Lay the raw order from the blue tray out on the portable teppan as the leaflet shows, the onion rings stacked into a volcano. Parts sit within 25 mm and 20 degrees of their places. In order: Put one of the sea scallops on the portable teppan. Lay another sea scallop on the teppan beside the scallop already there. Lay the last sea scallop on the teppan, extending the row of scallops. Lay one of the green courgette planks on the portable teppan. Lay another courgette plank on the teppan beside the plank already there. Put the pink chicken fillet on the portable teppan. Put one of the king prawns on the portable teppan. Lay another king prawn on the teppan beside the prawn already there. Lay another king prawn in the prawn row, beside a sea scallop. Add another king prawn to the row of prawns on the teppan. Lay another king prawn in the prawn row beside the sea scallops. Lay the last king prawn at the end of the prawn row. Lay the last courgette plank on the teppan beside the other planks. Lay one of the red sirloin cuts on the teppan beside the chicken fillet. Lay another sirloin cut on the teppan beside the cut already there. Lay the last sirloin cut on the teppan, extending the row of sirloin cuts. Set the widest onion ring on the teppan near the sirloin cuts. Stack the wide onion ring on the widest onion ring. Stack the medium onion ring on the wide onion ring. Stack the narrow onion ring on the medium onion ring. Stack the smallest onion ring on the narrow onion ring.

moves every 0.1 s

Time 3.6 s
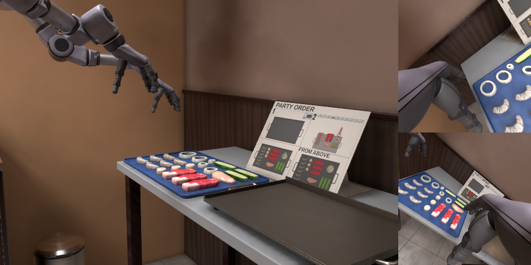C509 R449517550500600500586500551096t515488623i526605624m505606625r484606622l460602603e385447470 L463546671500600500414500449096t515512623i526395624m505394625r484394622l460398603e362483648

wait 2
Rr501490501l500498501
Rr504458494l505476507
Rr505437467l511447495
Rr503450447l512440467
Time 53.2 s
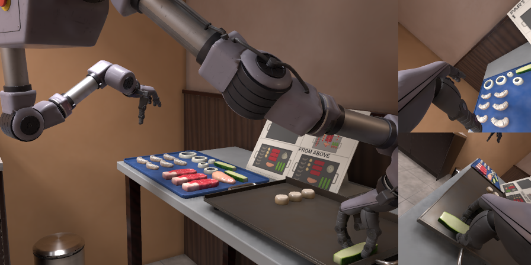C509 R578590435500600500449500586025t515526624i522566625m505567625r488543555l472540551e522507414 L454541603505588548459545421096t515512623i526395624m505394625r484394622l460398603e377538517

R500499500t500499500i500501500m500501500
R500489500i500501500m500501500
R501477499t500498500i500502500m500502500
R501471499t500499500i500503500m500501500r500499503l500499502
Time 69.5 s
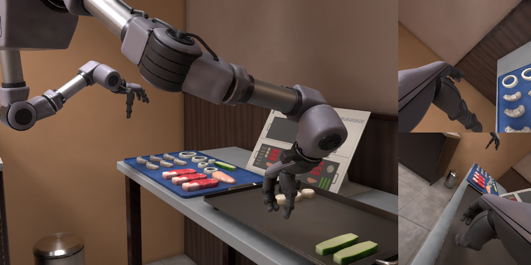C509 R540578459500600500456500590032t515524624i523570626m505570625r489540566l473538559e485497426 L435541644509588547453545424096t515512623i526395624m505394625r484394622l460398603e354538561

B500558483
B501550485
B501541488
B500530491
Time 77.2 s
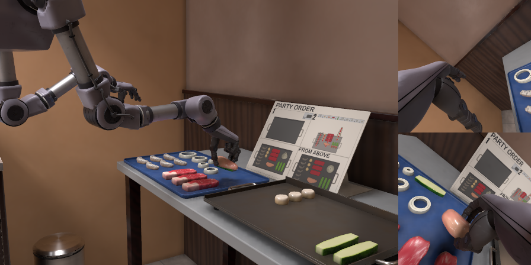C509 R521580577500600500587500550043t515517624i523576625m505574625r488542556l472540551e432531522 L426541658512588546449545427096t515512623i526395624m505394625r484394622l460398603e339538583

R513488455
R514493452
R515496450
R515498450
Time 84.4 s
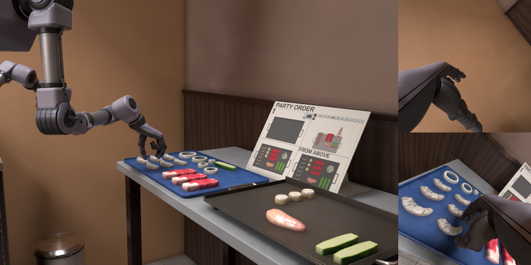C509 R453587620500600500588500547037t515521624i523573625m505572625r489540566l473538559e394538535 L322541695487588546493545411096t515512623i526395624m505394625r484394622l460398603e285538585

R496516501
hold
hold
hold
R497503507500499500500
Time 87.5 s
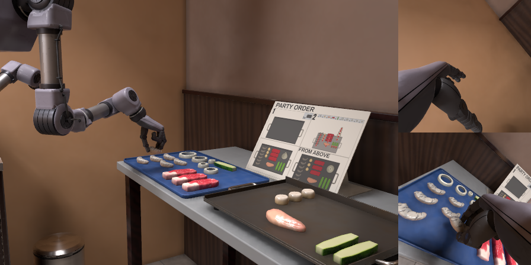C509 R457578616500600500590500543019t515529624i522563626m505562626r488542558l472540552e392538535 L333541693489588547488545412096t515512623i526395624m505394625r484394622l460398603e289538587

B494475440
B493473433
B492470427
B492470425
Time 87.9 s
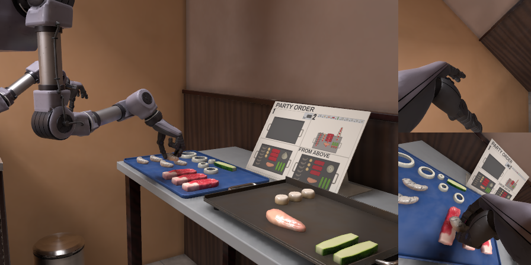C509 R476578584500600500597500525019t515529624i522563626m505562626r488542558l472540552e397538518 L369541684498588548471545416096t515512623i526395624m505394625r484394622l460398603e306539588

B492471427
B493473432
B494476441
B495480451
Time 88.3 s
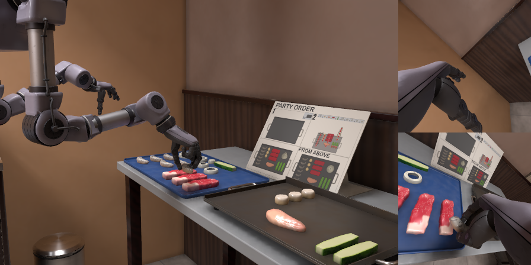C509 R489578548500600501600500505019t515529624i522563626m505562626r488542558l472540552e399538499 L405541668508588547455545423096t515512623i526395624m505394625r484394622l460398603e323539586

B497486465
B498492480
hold
hold
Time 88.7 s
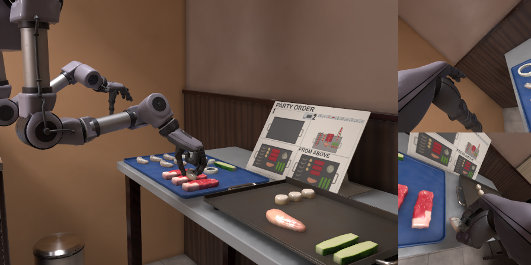C509 R492578534500600500600500498019t515529624i522563626m505562626r488542558l472540552e398538492 L417541660511588547449545427096t515512623i526395624m505394625r484394622l460398603e329539584

hold
hold
hold
hold
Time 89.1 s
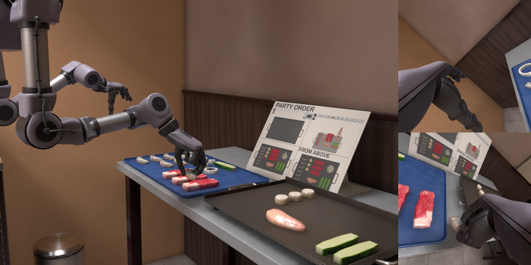C509 R492578535500600500600500498019t515529624i522563626m505562626r488542558l472540552e398538492 L416541660511588546450545427096t515512623i526395624m505394625r484394622l460398603e329538585

hold
R506497495500496500500
R512494488500492500500
R519494481500489500500
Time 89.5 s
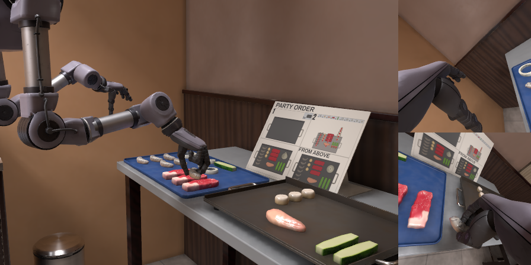C509 R495577532500600500600500506019t515529624i522563626m505562626r488542558l472540552e401538488 L416541660511588546450545427096t515512623i526395624m505394625r484394622l460398603e329538585

R524496477500487500500
R527498474500485500500
R529500472500484500500
R528502473500484500500
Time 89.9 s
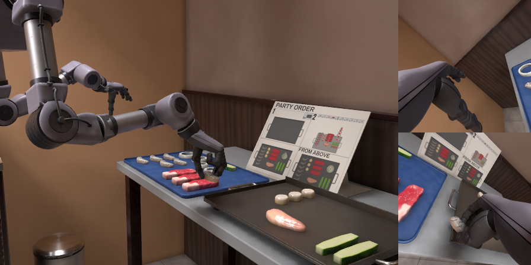C509 R507576520500600500596500528019t515529624i522563626m505562626r488542558l472540552e415533468 L416541660511588546450545427096t515512623i526395624m505394625r484394622l460398603e329538585

R525505475500484500500t500507499r500501500
R522509479501485500500
R519513482501486500500
R513517488500490500500
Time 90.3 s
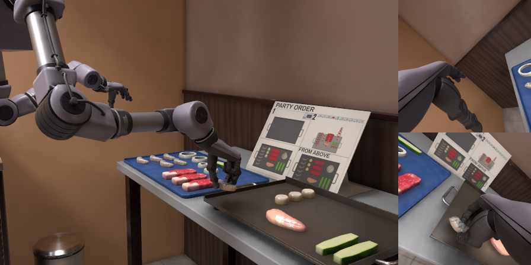C509 R516581512500600500588500548019t514529625i522563625m505562626r488543558l472540552e426524455 L416541660511588546450545427096t515512623i526395624m505394625r484394622l460398603e329538585

R507519493500494499500
R502519498
R500518499500499500500
R500513500
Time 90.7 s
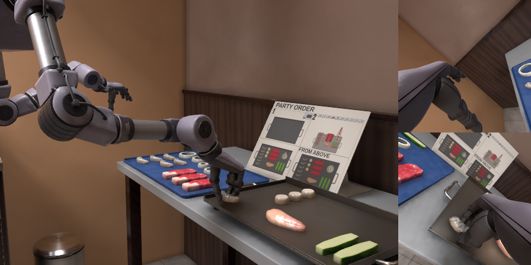C509 R517589511500600500586500551019t514529625i522563625m505562626r488543558l472540552e427525457 L416541660511588547450545427096t515512623i526395624m505394625r484394622l460398603e329538585

R500508500t500506499i500497499m500497499
R500504500t500502500i500499500m500499500
R500502500t500499500i500501500m500501500
hold
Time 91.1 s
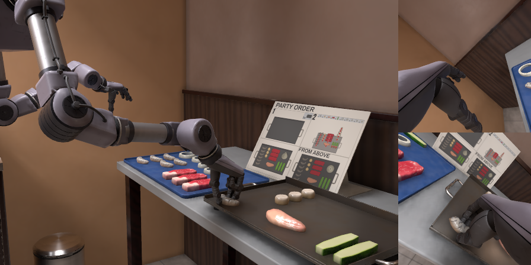C509 R517590511500600500586500551021t514527625i522564626m505563626r488543558l472540552e427526459 L416541660511588546450545427096t515512623i526395624m505394625r484394622l460398603e329538585

R500498500t500499500i500501500m500501500
R500488500i500501500m500501500
R501477500t500497500i500503500m500503500
R501471500t501496500i501506500m500506500r500499502l500499502
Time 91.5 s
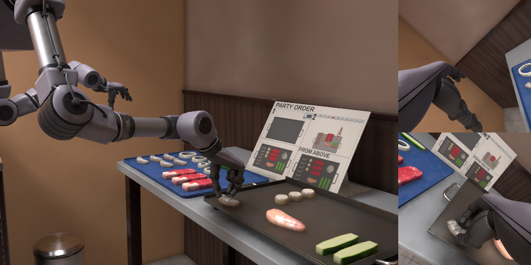C509 R517584511500600500586500551026t514525625i522566626m505566626r488543558l472540552e427524456 L416541660511588546450545427096t515512623i526395624m505394625r484394622l460398603e329538585

R500473500t501498500i500505500r500499505l500499504
R499484500r500499505l500499505
R499494500r500499505l500499504
Rr500499504l500499503
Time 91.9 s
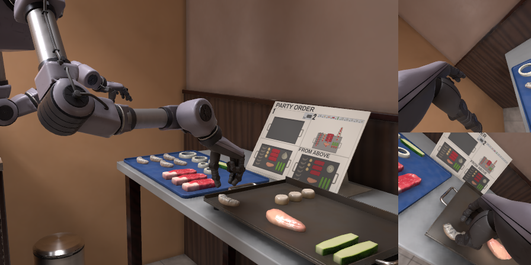C509 R517578511500600500586500551031t515524625i523570626m505570626r489541564l473538557e429521452 L416541660511588546450545427096t515512623i526395624m505394625r484394622l460398603e329539585

Rl500499502
Rt500500499m500499499
Rl500500501
R500500501
hold
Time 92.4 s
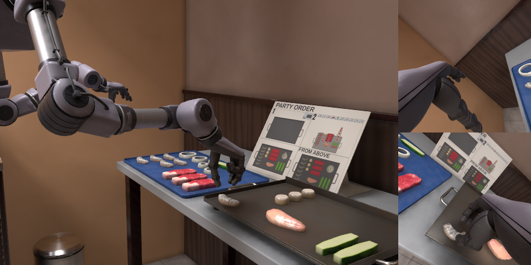C509 R517578511500600500586500551030t515524624i523570626m505569625r489540566l473538559e429521452 L416541660511588546450545427096t515512623i526395624m505394625r484394622l460398603e329538585

hold
hold
B501502504
B502508514
B504517528
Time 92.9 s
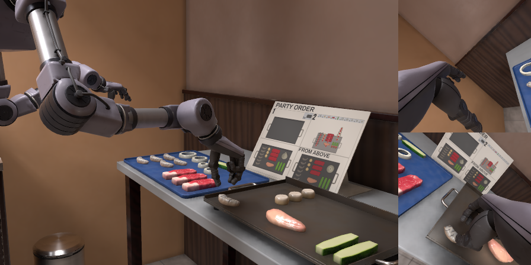C509 R517578514500600500585500552031t515524624i523570626m505569625r489540566l473538559e430521454 L414541662511588547451545426096t515512623i526395624m505394625r484394622l460398603e328539585

B506526542
B508533554
B509540564
B509544571
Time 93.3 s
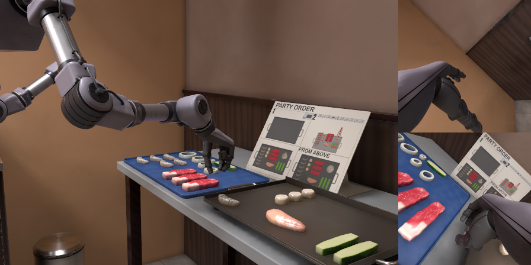C509 R511578551500600500576500565031t515524624i523570626m505569625r489540566l473538559e434521478 L387541681504588548462545419096t515512623i526395624m505394625r484394622l460398603e313538592

B509546574
B509545574
B509543571
B508538562
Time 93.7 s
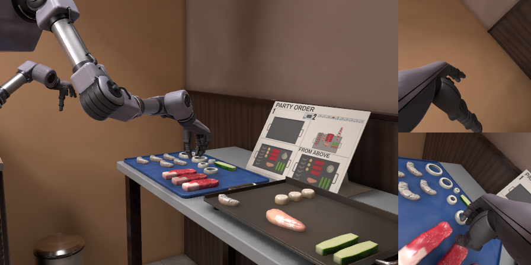C509 R492578601500600500560500580031t515524624i523570626m505569625r489540566l473538559e434521513 L343541701493588547481545413096t515512623i526395624m505394625r484394622l460398603e290538598

B507532553
B506525543
B504516528
B502508513
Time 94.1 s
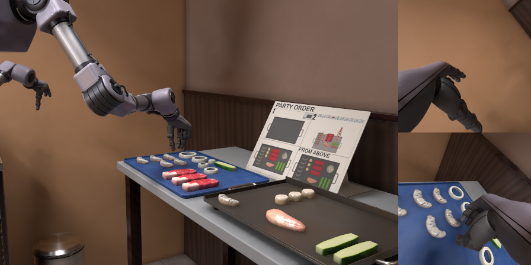C509 R476578628500600500550500587031t515524624i523570626m505569625r489540566l473538559e430521533 L315541708487588546492545411096t515512623i526395624m505394625r484394622l460398603e277538599

hold
hold
hold
hold
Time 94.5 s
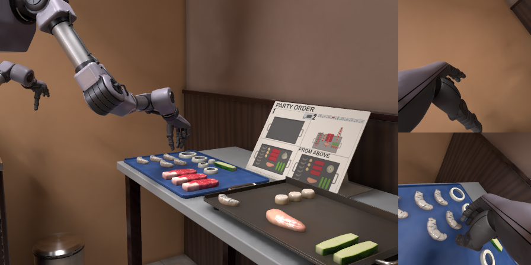C509 R476578628500600500549500587031t515524624i523570626m505569625r489540566l473538559e430521533 L315541708487588546493545411096t515512623i526395624m505394625r484394622l460398603e277538599

hold
hold
R492497507500504500500t500497500i500503499m500504500
R483494515500509500500
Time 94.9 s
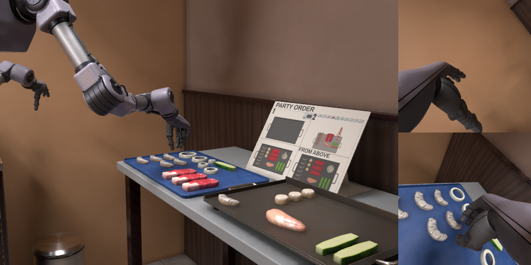C509 R475578629500600500551500586032t515523624i523570625m505570625r489540566l473538559e429522534 L315541708487588546493545411096t515512623i526395624m505394625r484394622l460398603e277538599

R474495524500513500500i500502500
R470498529500515500500
R466503532500517500500
R467509530500518500500
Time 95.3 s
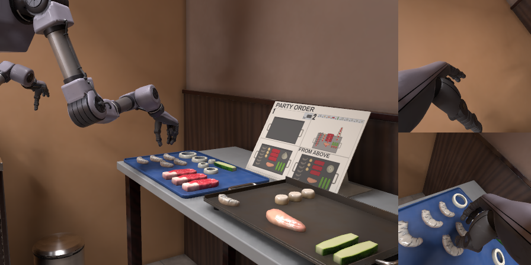C509 R463577641500600500568500573037t515521624i523572625m505573625r489540566l473538559e410534550 L315541708487588546493545411096t515512623i526395624m505394625r484394622l460398603e277539599

R474517524500517500500
R481523517499515500500
R488527510499511499500
R494525505500506499500
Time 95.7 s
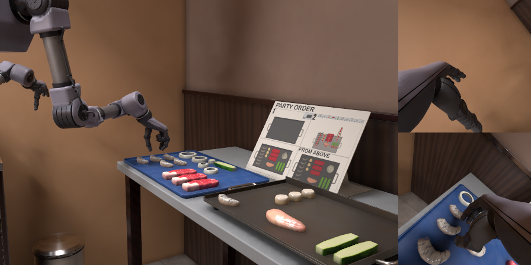C509 R454586649500600500583500556037t515521624i523572625m505573625r489540566l473538559e395538563 L315541708487588546493546411096t515512623i526395624m505394625r484394622l460398603e277538599

R498516501
hold
hold
hold
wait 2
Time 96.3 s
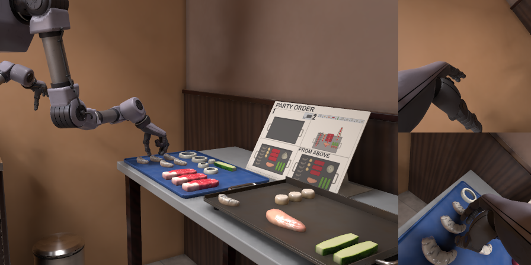C509 R454590649500600500584500555037t515521624i523572625m505573625r489540566l473538559e394538564 L315541708487588546493545411096t515512623i526395624m505394625r484394622l460398603e277538599

R501500500500501500500
hold
hold
hold
R495502507500498500500
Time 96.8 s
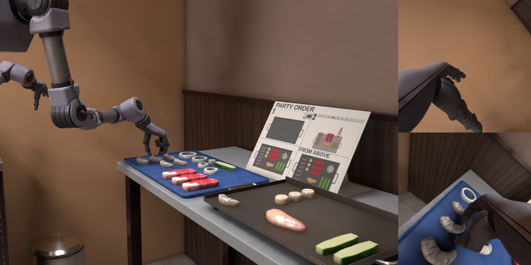C509 R454590649500600500584500554037t515521624i523572625m505573625r489540566l473538559e394538564 L315541708487588546493545411096t515512623i526395624m505394625r484394622l460398603e277538599

R491506513500497500500t500502500i500498500m500499500
R493512511t500505500i500495500m500496500
R498515504
R500512500t500504500i500495500m500496500
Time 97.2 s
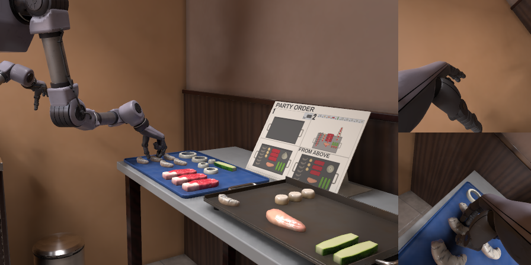C509 R451594653500600500583500556029t515525624i522568625m505570625r489540566l473538559e392538568 L315541708487588546493545411096t515512623i526395624m505394625r484394622l460398603e277539599

R500507500t500503500i500495500m500496500
R500503500t500503500i500495500m500496500
Rt500503500i500495500m500496500
Rt500501500i499495500m500496500
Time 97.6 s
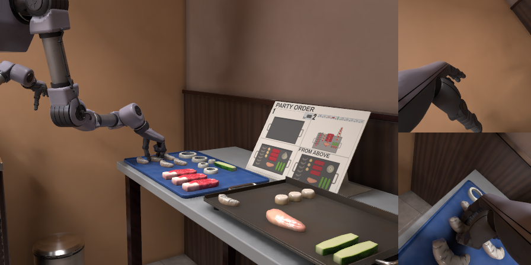C509 R451596653500600500583500556022t515527624i522563626m505565625r489540566l473538559e392538568 L315541708487588546493545411096t515512623i526395624m505394625r484394622l460398603e277538599

Rt500499500i500500499m500495500
Rt500504499i500498499m500499499
Rt501509498i500497499m500499499r500500497l500500498
R500497500t501508498m500501499
